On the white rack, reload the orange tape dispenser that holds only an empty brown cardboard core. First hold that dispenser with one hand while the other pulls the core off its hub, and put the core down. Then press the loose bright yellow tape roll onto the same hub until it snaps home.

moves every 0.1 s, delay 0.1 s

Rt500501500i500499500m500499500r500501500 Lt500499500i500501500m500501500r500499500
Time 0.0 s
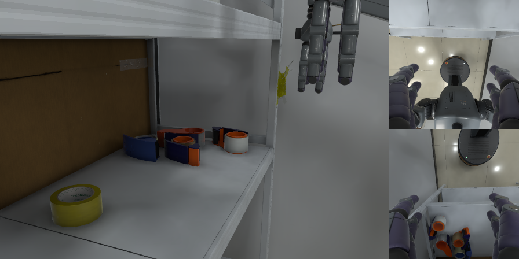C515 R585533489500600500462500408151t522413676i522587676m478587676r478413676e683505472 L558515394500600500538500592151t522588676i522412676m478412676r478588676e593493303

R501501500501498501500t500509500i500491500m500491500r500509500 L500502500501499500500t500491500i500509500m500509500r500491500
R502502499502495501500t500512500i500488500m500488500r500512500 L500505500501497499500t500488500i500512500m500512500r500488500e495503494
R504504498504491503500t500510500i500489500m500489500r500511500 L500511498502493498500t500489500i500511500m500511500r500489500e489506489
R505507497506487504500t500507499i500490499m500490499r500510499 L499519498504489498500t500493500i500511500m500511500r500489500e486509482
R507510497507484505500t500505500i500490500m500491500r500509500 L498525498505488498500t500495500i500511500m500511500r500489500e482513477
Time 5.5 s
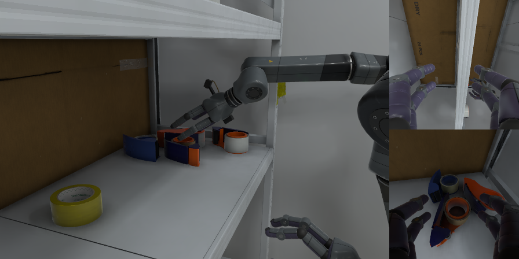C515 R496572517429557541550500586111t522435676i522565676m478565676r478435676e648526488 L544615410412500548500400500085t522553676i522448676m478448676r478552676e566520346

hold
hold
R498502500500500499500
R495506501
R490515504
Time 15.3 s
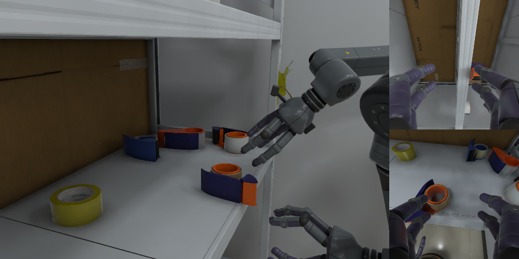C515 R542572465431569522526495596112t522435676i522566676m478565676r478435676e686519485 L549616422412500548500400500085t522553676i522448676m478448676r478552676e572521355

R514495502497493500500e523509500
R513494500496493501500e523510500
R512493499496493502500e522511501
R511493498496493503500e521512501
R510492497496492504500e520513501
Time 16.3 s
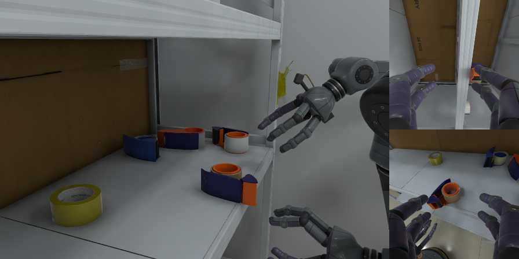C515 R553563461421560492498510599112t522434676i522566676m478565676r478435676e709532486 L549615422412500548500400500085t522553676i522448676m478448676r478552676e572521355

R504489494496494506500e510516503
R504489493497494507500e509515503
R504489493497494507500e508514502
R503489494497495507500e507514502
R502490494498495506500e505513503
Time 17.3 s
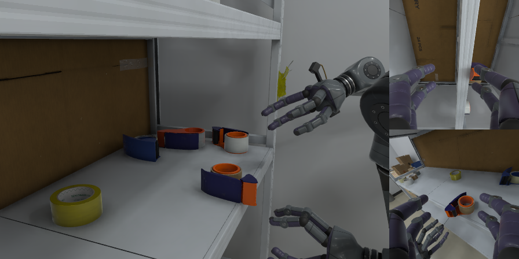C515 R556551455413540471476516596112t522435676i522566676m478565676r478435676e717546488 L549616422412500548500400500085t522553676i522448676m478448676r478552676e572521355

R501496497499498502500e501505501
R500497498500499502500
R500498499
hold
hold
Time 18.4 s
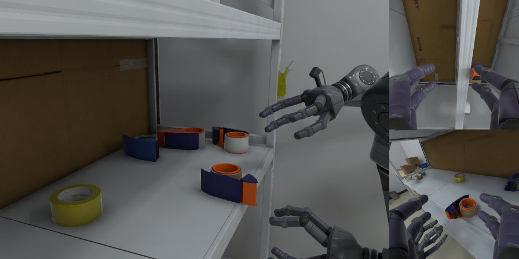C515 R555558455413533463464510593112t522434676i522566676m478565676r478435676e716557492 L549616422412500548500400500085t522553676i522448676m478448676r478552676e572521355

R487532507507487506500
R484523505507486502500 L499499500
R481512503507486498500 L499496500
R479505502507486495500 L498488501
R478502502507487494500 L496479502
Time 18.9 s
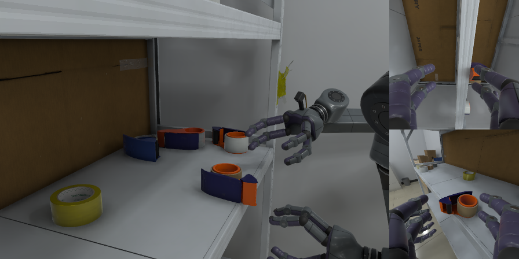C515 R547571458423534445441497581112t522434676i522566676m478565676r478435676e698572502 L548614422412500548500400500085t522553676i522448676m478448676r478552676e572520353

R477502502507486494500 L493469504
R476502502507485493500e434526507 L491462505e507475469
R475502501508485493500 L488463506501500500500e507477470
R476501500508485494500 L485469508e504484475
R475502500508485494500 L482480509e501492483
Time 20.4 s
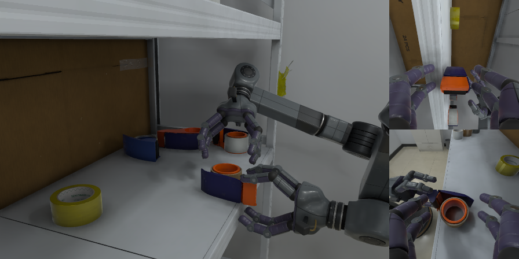C515 R522574459475565428406500533112t522434676i522566676m478565676r478435676e633579497 L533593431412500548500400500086t522553676i522448676m478448676r478552676e573509336

R500502500t500503501i500499500m500499500r500502500 Lt500498500i500502500m500502500r500498500
R500504500t500511501i500491500m500490500r500510500 Lt500489500i500511500m500511500r500489500
R500508500t500510500i500490500m500489500r500511500 Lt500488500i500512500m500512500r500488500
R500512500t500502500i500495500m500495500r500506500 L499500499t500488500i500512500m500512500r500488500
R500516499501500500500t500517499i500472498m500473498r500528498 Lt500495500i500511500m500505500r500495500
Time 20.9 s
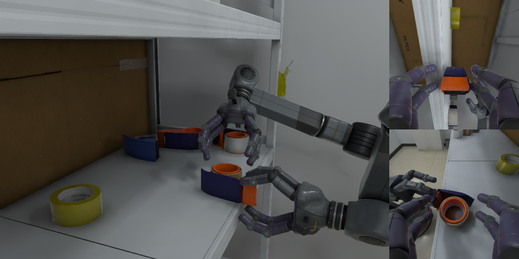C515 R522577459475565429406500534094t522444676i522558676m478556676r478444676e634581498 L533593431412500548500400500066t522542676i522456676m478458676r478543676e573509336

R500518499t500498500i500497500m500498500r500501500 Lt500494500i500505500m500505500r500501500
R500519499t500498500 Li500505500m500504500
R500519500t500499500i500506500m500505500r500494500 Lt500489497i500514497m500516496r500483496
R500517500t500500499i500505500m500505500r500495500 L500500500t500478492i500532489m500533488r500463489
R500514500 Lt500474490i500538485m500541484r500454484
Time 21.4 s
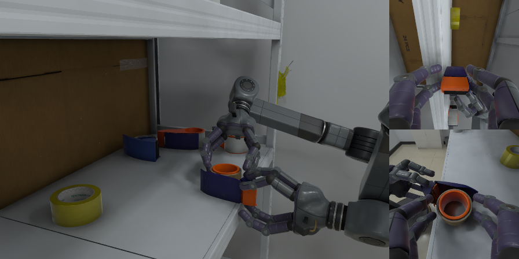C515 R522586459475566429406500534086t522446676i522552676m478552676r478448676e636584498 L532593431412500548500400500047t522532676i522467675m478465676r478542676e573509336

R500509499t500497500i500503500 Lt500510503i500488503m500500501r500493500
R500505499r500499500 Li500474509r500492500
R500503500 Lr500491500
R500501500 Lr500489499
Lm500503499r500488499
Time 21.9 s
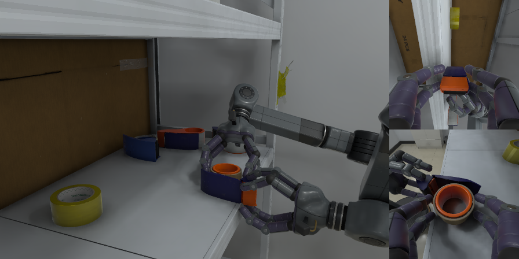C515 R522591459475566429406500534090t522445676i522554676m478555676r478445676e637586499 L533593431412500548500400499045t522533676i522469675m478463677r478540676e573509336

Lm500504499r500488499
Rt500504500i500497500m500497500r500504500 L499501500499500500500r500487498
Rt500505500i500496500m500496500r500505500 Lm500505499r500486498
Rt500505500i500496500m500496500 Lm500506499r500485498
Rt500505500i500496500m500495500r500505500 Lr500485497
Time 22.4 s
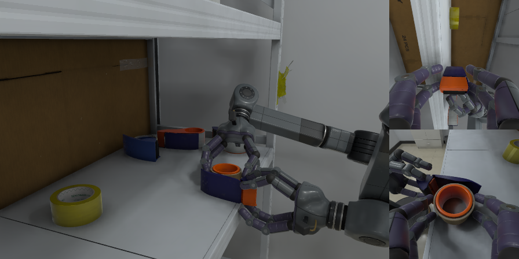C515 R522591459475566429406500534082t522450676i522551676m478551676r478449676e637586499 L533593431412499548500400500049t522534676i522466676m478462676r478539677e573509336

Rt500505500i500496500m500496500r500505500 Lm500507499r500484497
Rt500499500i500495500m500495500r500505500 Lr500483496
Rt500499500i500500499m500495500r500505500 Lm500508498r500482496
Rm500495500r500505500 Lr500482496
Rm500495500r500505500 Lm500509498r500481496
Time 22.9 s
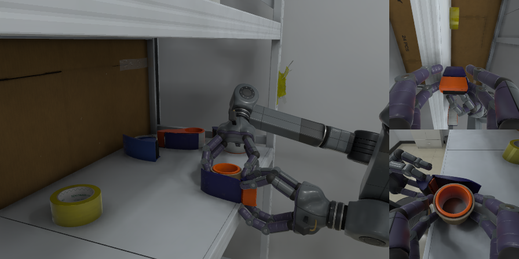C515 R522591459475566429406500534081t522450676i522550676m478546676r478456676e637586499 L533592431412499548500400500049t522534676i522466676m478462676r478538677e573509336

Rt500509499i500487499m500488498r500512498 Lm500510498
Rt500529494i500459490m500461488r500539488 Lm500511498r500480495
Rt500545486i500438476m500439473r500560472
Rt500550481i500432468m500434466r500565465 Lm500512498r500479495
R500498500t500549482m500435467r500564467 Lr500478495
R500496501 Lm500513497
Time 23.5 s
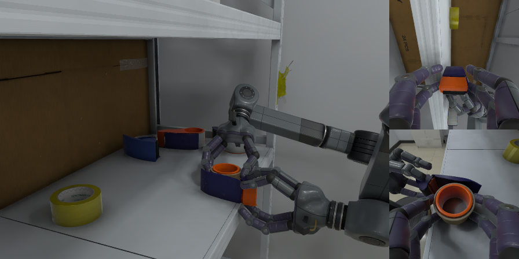C515 R522591459475566430406500534074t523454675i522547675m478542675r478460675e637586499 L533592431412499548500400499049t522534676i522466676m478462676r478538676e573509336

R500492501 Lm500514497r500477494
R500489500
R499483499 Lm500515497r500476494
R499477500
R500473500 Lm500516497r500475494
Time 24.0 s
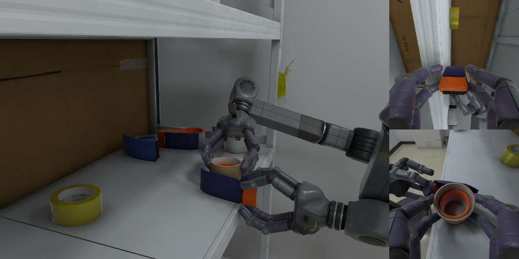C515 R522584459475566429406500534074t523454675i522548675m478542675r478461675e636584498 L533592431412499548501400499049t522534676i522466676m478462676r478538676e573509336

R500473500 Lm500517497
R500478500 Lr500474493
R499487500 Lm500518496
R499494500 Lr500473493
Lm500519496
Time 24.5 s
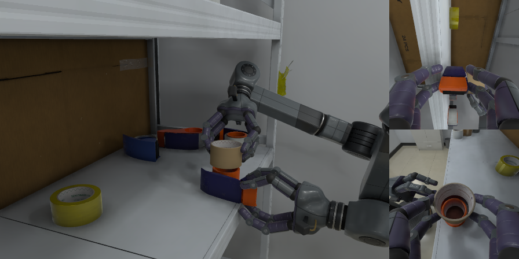C515 R522573459475566429406500533074t523454675i522548675m478542675r478461675e632579497 L533592431412499548501400499049t522534676i522466676m478462676r478538676e573509336

Lr500472492
Lm500520495
R499500500500501500500 Lm500521495r500471492
R495500497500503500500
R489501492500505500500 Lm500522495r500470492
R478501485500510500500
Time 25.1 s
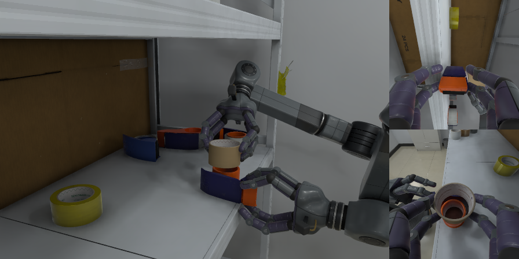C515 R519573457472566430407500537074t523454675i522548675m478542675r478461675e632579497 L533592431412499548501400500049t522534676i522466676m478462676r478537676e573509336

R469501479500515500500 Lm500523494
R464500475500517500500 Lm500524494r500469491
R462500474500518500500
R461500473500518501500e487492493 Lm500525494r500468491
R461500473500519501500 Lm500525493
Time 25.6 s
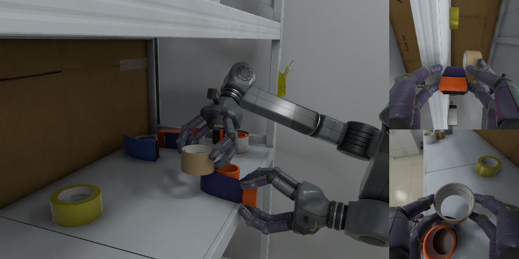C515 R502574446455566440421501561074t523454675i522548675m478542675r478461675e627578494 L533592431412499548501400499049t522534676i522466676m478462676r478537676e573509336

R461500473500519501500 Lm500526493r500467490
R461501473500519501500
R461503474500519501500 Lr500466490
R462506475500518501500 Lm500527492
R468513479500515501500 Lm500528492r500465490
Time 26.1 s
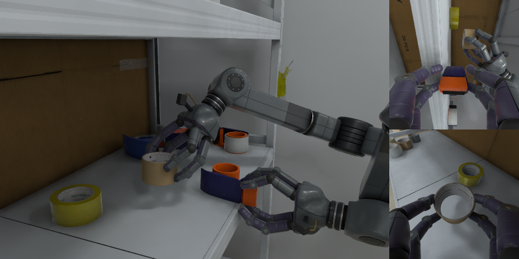C515 R480575433437566459446500584074t523454675i522548675m478542675r478461675e617573488 L533592431412499548501400499049t522534676i522466676m478462676r478537676e573509336

R477519484500512501500
R487524492500507500500
R495527497 Lm500529491r500464489
R498526500
R500522500 Lm500530491r500463488
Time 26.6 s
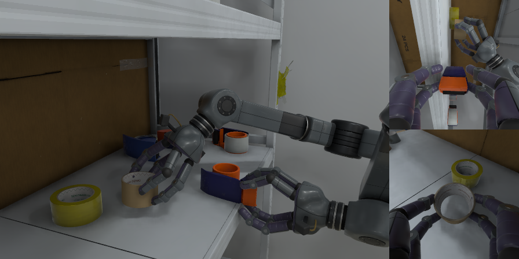C515 R471587428432566468458500591074t523454675i522548675m478542675r478461675e611574483 L533592431412499548501400500049t522534676i522466676m478463676r478537676e573509336

R500515500i501432468m501436468r501562468
R500509500 Lm500531491r500462488
R500504500
Lm500532490
Lr500461487
Ri501432468m501436468r501562468
Rt499537489i501445480m501449480r501550479 Lm500533490r500460487
R499501500t500513498i500480497m500481496r500519496
Rt500499500i500501500m500501500r500499500 Lm500534489r500460486
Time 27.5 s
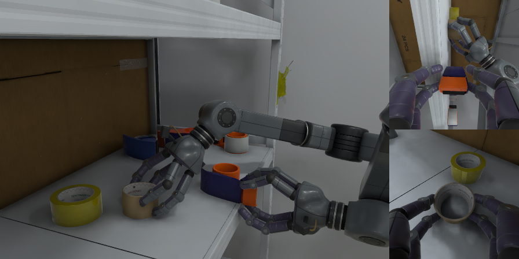C515 R471592428432566468458500591075t523454675i522548675m478542675r478460675e612576484 L533592431412499548501400499049t522534676i522466676m478463676r478537676e573509336

R500500500t500498500i500502500m500502500r500498500 Li500499501r500459486
R500499500t500497500i500502500m500502500r500498500
R499494500t500497500i500503500m500503500r500497500 Lm500535488
R499488500t499489500i500511500m500515500r500483500 Lr500458485
R500477500t499482500i500519500m500522500r500475500 Lm500536488
R499470500500501500500t499484500m500520500r500478500
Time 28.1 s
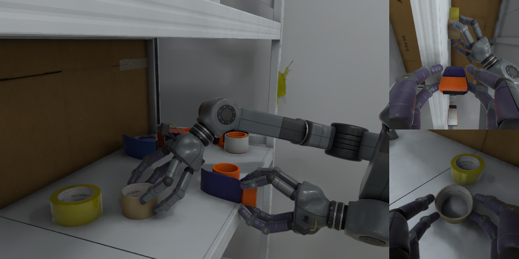C515 R471589428432566468458500591088t523447675i522554676m478549676r478453676e612575483 L533592431412499548501400500049t522534676i522466676m478463676r478537676e573509336

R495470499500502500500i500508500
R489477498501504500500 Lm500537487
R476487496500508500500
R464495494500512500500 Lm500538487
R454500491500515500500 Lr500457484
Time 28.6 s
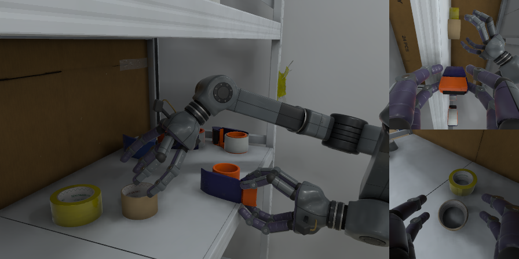C515 R466576427430566473464501593119t522431675i522569676m478569676r478431676e606567478 L533592431412499548501400500049t522534676i522466676m478463676r478537676e573509336

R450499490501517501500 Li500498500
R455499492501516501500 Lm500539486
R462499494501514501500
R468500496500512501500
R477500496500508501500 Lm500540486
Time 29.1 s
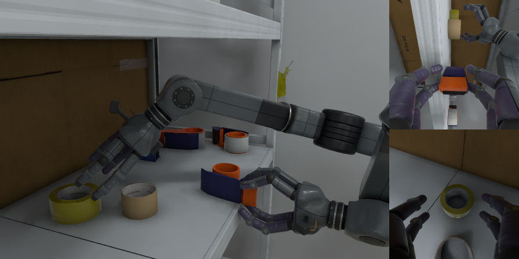C515 R440575424426567494492500600119t522431675i522569676m478569676r478431676e589558446 L533592431412499548501400500050t522534676i522465676m478463676r478537676e573509336

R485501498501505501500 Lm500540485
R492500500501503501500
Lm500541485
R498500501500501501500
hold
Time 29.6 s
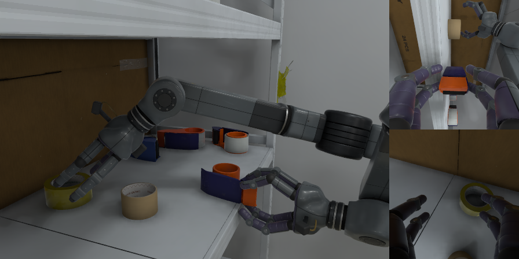C515 R435575423425566499499500600119t522431675i522569676m478569676r478431676e587556437 L533592431412499548501400500050t522534676i522465676m478463676r478537676e573509336

Lm500542484
hold
R499501501t500496500i500504500m500504500r500496500
R497501505500500502500 Li500499500
R493501511500501505500
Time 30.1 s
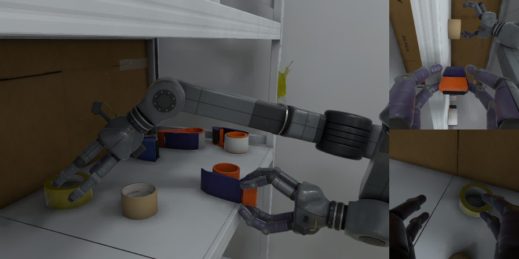C515 R434575423424566500500500600123t522429675i522571676m478571676r478429676e587556436 L533593431412499548501400500050t522534676i522465676m478463676r478538676e573509336

R488501521500502509500t500499501 Lm500543483
R484502526500503512500r500499500
R482503528500503513500
R483503525501502513500 Li500500501
R487503522501502510500
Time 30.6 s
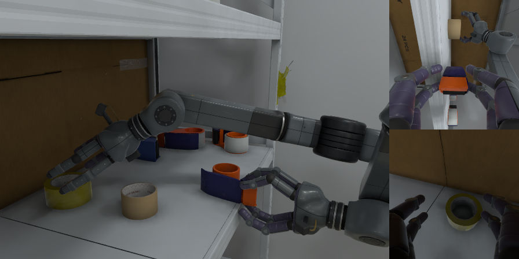C515 R426576437413548504504500600127t522427676i522573676m478572676r478427676e588562444 L533593431412499548500400500050t522534676i522465676m478463676r478538676e573509336

R491507515500502507500
R494512507
R497519502500500500500
R498522501500500498500
R499524501
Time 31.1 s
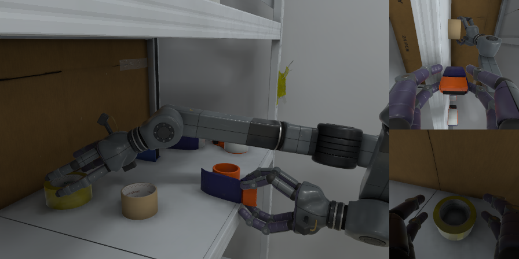C515 R423583441410544505506500600127t522427676i522573676m478572676r478427676e587567445 L533593431412499548500400500050t522534676i522465676m478463676r478538676e573509336

R499524500500500498500
R499520500
R499513499
R500509499 Li500500499
hold
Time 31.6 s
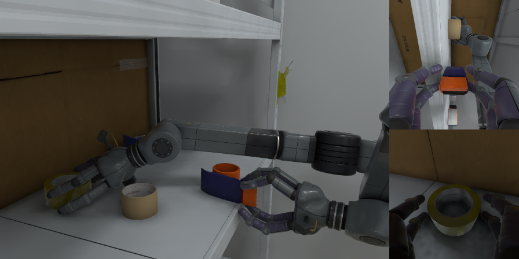C515 R423592441411546505506500600127t522427676i522573676m478572676r478427676e587570444 L533593431412499548500400500050t522534676i522465676m478463676r478538676e573509336

R500502500500500499500
hold
Li500500501
Rt500505499i500495500m500494500r500505500
Rt500505500
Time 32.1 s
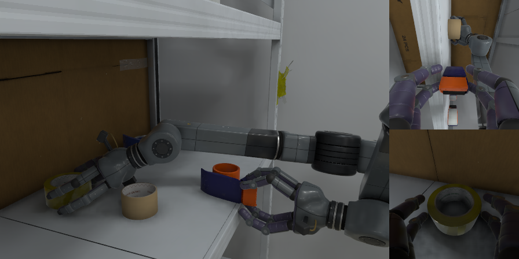C515 R423592441411546505506500600124t522428676i522572676m478572676r478428676e587570444 L533593431412499548501400500050t522534676i522465676m478463676r478538676e573509336

Rt500504500i500495500m500494500r500506500
Rt500502500i500495500m500494500r500506500
Ri500495500m500494501r500506501
Rt500502500i500495500m500493501r500507501
Rt500503500i500495500m500494500
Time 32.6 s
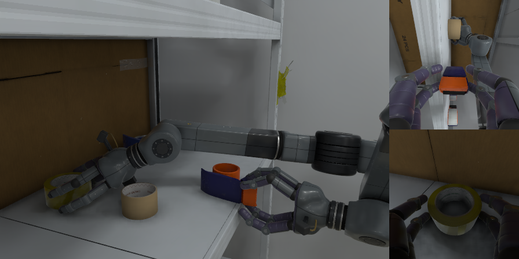C515 R423592441411546505506500600112t522433676i522564676m478564676r478434676e587570444 L533593431412499548500400500050t522534676i522465676m478463676r478538676e573509336

Rt500503500i500495500m500495500r500505500
Rt500503500i500500501m500495500r500505500
Rt500504500i500501500m500494500r500505500
Rt500499500r500505500
Rm500499500r500506500 Li500500499
Rt500502500i500498500m500497500r500503500
Rt500510500i500488500m500487500r500512500
Rt500516500i500479500m500478500r500522500
Rt500519500i500474499m500472498r500527499 Li500500501
R499501501
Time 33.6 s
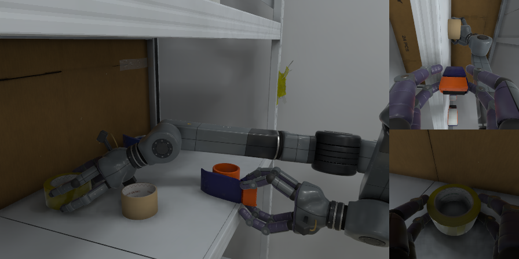C515 R423592441411546505506500600104t522438676i522561676m478559676r478440675e587570444 L533593431412499548501400500050t522534676i522465675m478463676r478538676e573509336

R499498501i500476499
R500493501
R501486501
R504482503 Lm500542484
R512485509500499500500
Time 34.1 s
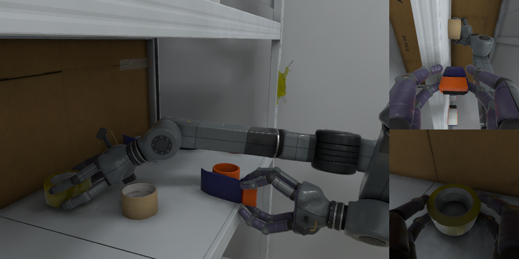C515 R423589442412546505506500600103t522438676i522560676m478558676r478440676e587569444 L533593431412499548500400500050t522534676i522465676m478464676r478538676e573509336

R520491517500497500500
R529497525500496500500
R535500528500496500500
R539500530500496500500
R540502530499496500500
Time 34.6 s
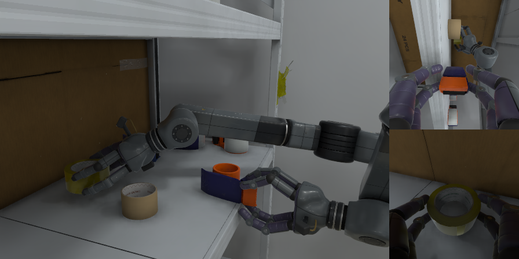C515 R435585451411546502502499600103t522438676i522560676m478558676r478440676e598569467 L533593431412499548500400500050t522534676i522465676m478464676r478538676e573509336

R535505526499496500500
R526508520500496499500
R515511512
R507514506
R502512502
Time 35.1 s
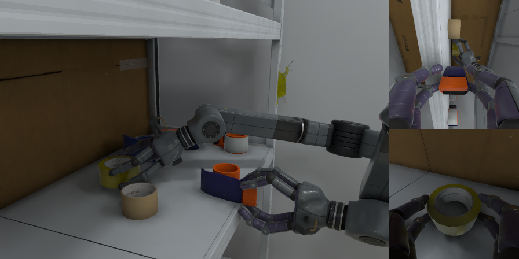C515 R452590462412546496496499600103t522438676i522560676m478558676r478440676e614574485 L533593431412499548500400500050t522534676i522466676m478463676r478538676e573509336

R500507501
hold
Li500499500
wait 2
R500501499t500512500i500483500m500481500r500518500
R500500499t500504500i500495500m500495500r500505500
Rt500499500i500501500m500501500r500499500
Rt500498500i500502500m500502500r500498500
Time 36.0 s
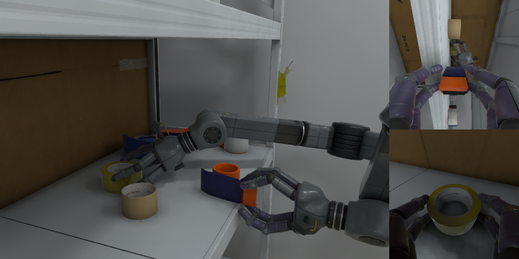C515 R452592463412546496496500600106t522437676i522562676m478560675r478439676e614575485 L533593431412499548501400500050t522534676i522465676m478463676r478538676e573509336

R500500500500500498500t500497500i500503500m500503500r500497500
R499500500500500495500t500496500i500504500m500504500r500495500
R499499500501500492500t500495500i500506500m500507500r500493500
R499499501501500490500t500497500i500503500m500507500r500495500
R499499501501500489500t500499500
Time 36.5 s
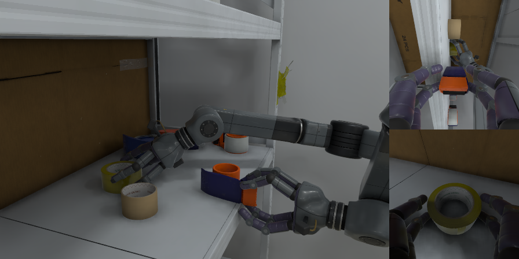C515 R452592463417556496495500600117t522431676i522568676m478567676r478432676e610572482 L533593431412499548501400500050t522534676i522465676m478463676r478538676e573509336

R499499501501500490500m500501500
R499499500500500492500
R500499499500500495500
hold
hold
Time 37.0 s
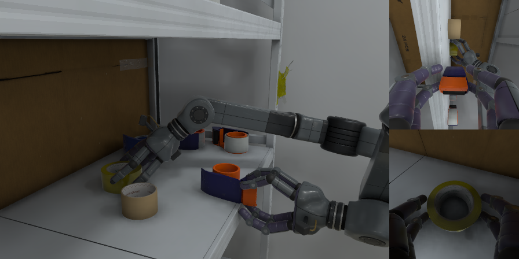C515 R452592463424565497495500600117t522432676i522568676m478569676r478432676e606569477 L533593431412499548501400500050t522534676i522465676m478463676r478538676e573509336

hold
Rt500505500i500495500m500494500r500506500
hold
Rt500504500i500495500m500494500r500506500
Rt500502500i500495500m500494500r500506500
Ri500495500m500494500r500506500
Rt500503500i500499500m500494500r500506500
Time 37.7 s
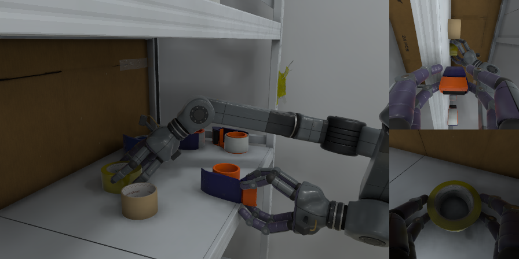C515 R452592463424565497495500600107t522437676i522562676m478560676r478440676e606569477 L533593431412499548501400500050t522534676i522465676m478463676r478538676e573509336

Rt500499500m500499500r500501500
Rt500518500i500471499m500472498r500528498
Rt500539495i500443489m500445488r500555488
Rt500554487i500425474m500427473r500573473
R500498500r500573473
R500494501
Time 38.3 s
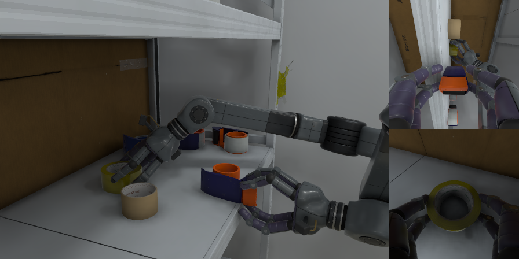C515 R452592463424565497495500600101t522439676i522559676m478556676r478443676e606569477 L533593431412499548500400500050t522534676i522465676m478463676r478538676e573509336

R499485501500500500500t500552488
R499475500
R502470499
R504469500500499500500
R509470500499495501500
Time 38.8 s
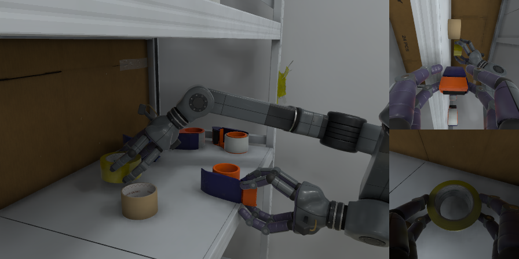C515 R453583463425566497495500600100t523440676i522560676m478556676r478444676e605565475 L533593431412499548500400500050t522534676i522465676m478463676r478538676e573509336

R517477501499491502500
R526486502499488502500
R532493502498484502500
R535499502498482502500
R535501502498482502500
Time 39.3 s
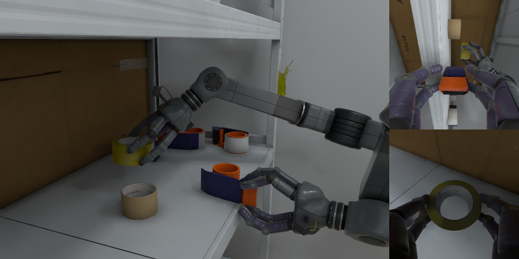C515 R465572462425563479474501597100t523440676i522560676m478556676r478444676e615568486 L533593431412499548500400500050t522534676i522465676m478463676r478538676e573509336

R535501501498482502500
R536502501497482502500
R536502501497482502500
R535502501498481502500 Li500500501
R534502500498481502500
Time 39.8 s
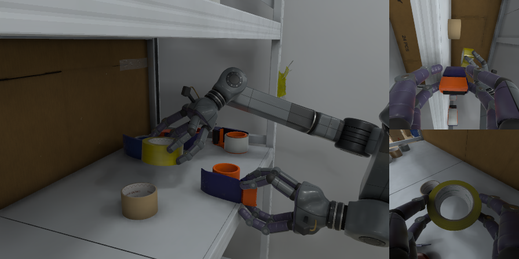C515 R485572462434559454444502583100t523440676i522560676m478556676r478444676e627577494 L533593431412499548500400500050t522534676i522465676m478463676r478538676e573509336

R534502500498482502500
R535501501497482502500
R535502501497482502500
R534502500498481502500e510505504 Li500499500
R534502500498481502500
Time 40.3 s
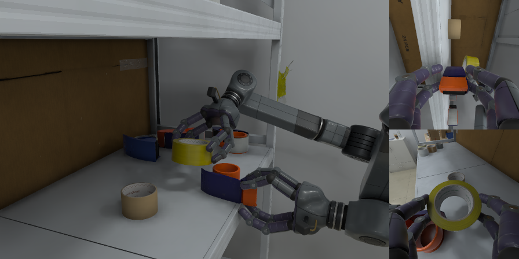C515 R504573461450554432420501560100t523440676i522560676m478556676r478444676e634582497 L533593431412499548500400500050t522534676i522465676m478463676r478538676e573509336

R533501500498482501500
R530502500498484501500
R524502500498487501500
R515501500499491501500
R508500500
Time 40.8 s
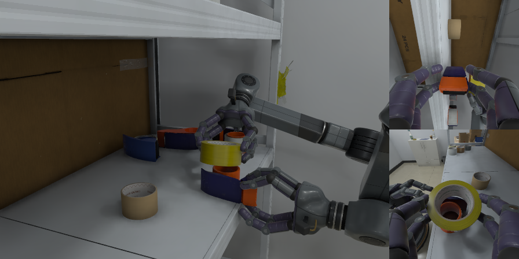C515 R520573461468550420407500537100t523440676i522560676m478556676r478444676e636584498 L533593431412499548500400500050t522534676i522465676m478464676r478538676e573509336

R503501499500498499500
R502501500
R500500500
hold
hold
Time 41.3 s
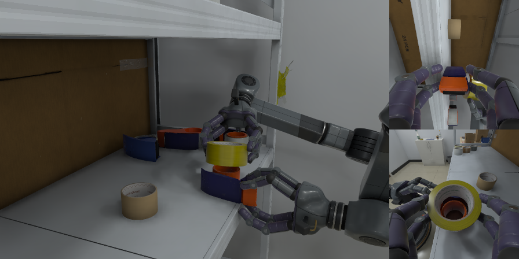C515 R522574460472550418405500532100t523440676i522560676m478556676r478444676e636585498 L533593431412499548500400500050t522534676i522465676m478463676r478538676e573509336

hold
R501503500499500500500
R502507500
R502507501
R500505500
R499504498
